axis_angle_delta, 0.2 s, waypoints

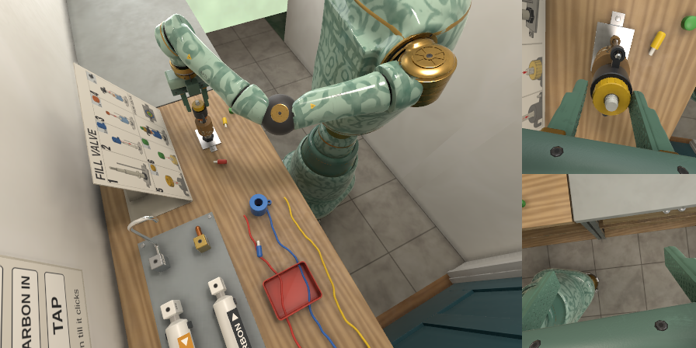R 305 -378 294, 42 10 -90, 30 -95 4, 110. L 564 27 177, 1 -1 -100, -98 -18 -1, 45. Base. Camera 497 585 725, -11 -46 -88, -97 22 1

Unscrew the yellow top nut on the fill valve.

right position: 0.0 0.0 0.0
left position: 0.0 0.0 0.0; rotation: 0.04 -0.04 -1.00 5.6
base: 0.0 0.0 0.0
